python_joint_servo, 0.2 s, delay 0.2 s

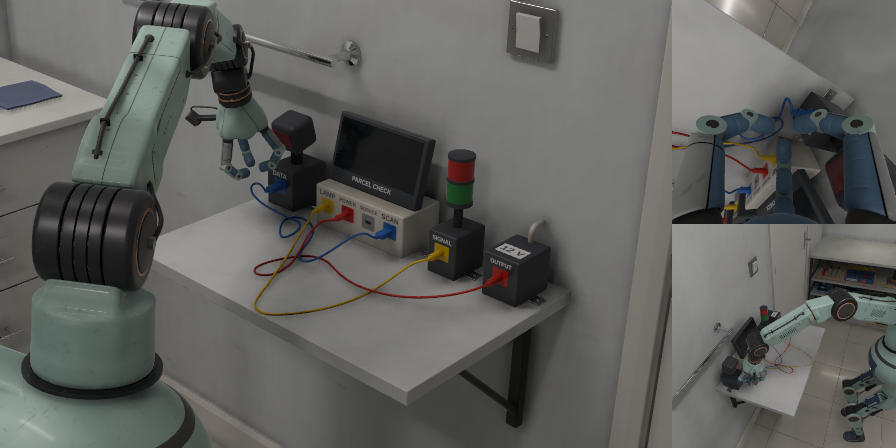R joints -22 55 51 -15 55 43, 661 239 875, 24 -7 -97, 94 -24 25, 23, tips 0 -19 133, 17 10 133, -17 10 132. Torso joints 250. Base. Camera -916 -806 1666, 79 44 -43, 49 -87 1
arm.servo_j([-0.391, 0.959, 0.892, -0.260, 0.960, 0.757])
arm.gripper.move(0.023)
arm.move_thumb(0.000, -0.019, 0.133)
arm.move_index(0.017, 0.010, 0.133)
arm.move_middle(-0.017, 0.010, 0.132)
torso.move(0.250)
base.move(0.000, 0.000, 0.000)

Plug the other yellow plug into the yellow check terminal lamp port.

arm.servo_j([-0.432, 0.771, 1.083, -0.150, 1.072, 0.742])
arm.gripper.move(0.073)
arm.move_thumb(0.000, -0.044, 0.146)
arm.move_index(0.039, 0.022, 0.147)
arm.move_middle(-0.039, 0.022, 0.146)
